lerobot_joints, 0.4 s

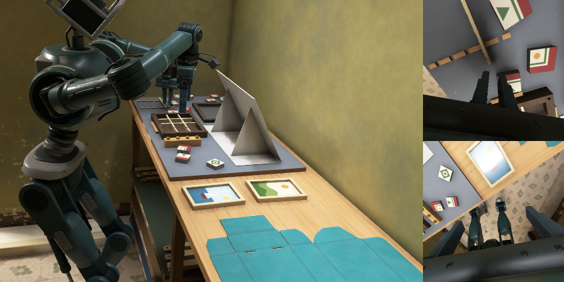R joints 117 36 -86 103 -64 103 -109, 398 -125 1175, 0 0 -100, 0 -100 0, 110. L joints 76 109 -89 95 -86 76 61, 248 623 932, 0 0 -100, 97 -24 1, 17. Torso joints 411. Base. Camera 508 -1411 1590, -1 92 -38, 100 5 8
{"right_j1.pos": 116.7, "right_j2.pos": 35.5, "right_j3.pos": -86.5, "right_j4.pos": 102.5, "right_j5.pos": -64.1, "right_j6.pos": 103.1, "right_j7.pos": -109.1, "right_grip.pos": 100, "left_j1.pos": 75.6, "left_j2.pos": 109.2, "left_j3.pos": -89.4, "left_j4.pos": 94.5, "left_j5.pos": -86.0, "left_j6.pos": 76.5, "left_j7.pos": 61.3, "left_grip.pos": 15, "t1.pos": 411.4, "forward.pos": 0.0, "left.pos": 0.0, "turn_left.pos": 0.0}

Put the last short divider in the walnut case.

{"right_j1.pos": 116.8, "right_j2.pos": 35.5, "right_j3.pos": -86.4, "right_j4.pos": 102.4, "right_j5.pos": -64.0, "right_j6.pos": 103.2, "right_j7.pos": -109.1, "right_grip.pos": 100, "left_j1.pos": 76.6, "left_j2.pos": 106.8, "left_j3.pos": -91.6, "left_j4.pos": 73.0, "left_j5.pos": -81.6, "left_j6.pos": 77.2, "left_j7.pos": 66.0, "left_grip.pos": 15, "t1.pos": 410.6, "forward.pos": 0.0, "left.pos": -0.1, "turn_left.pos": 0.0}
